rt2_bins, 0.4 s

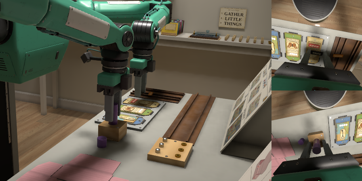R 479 -194 60, 0 0 -100, 1 100 0, 40. L 460 96 43, -1 1 -100, 1 100 1, 43. Base. Camera 814 -1004 393, -31 91 -29, 94 33 5

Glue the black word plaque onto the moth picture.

0 128 128 128 128 128 128 163 147 70 125 128 128 128 175 128 128 128
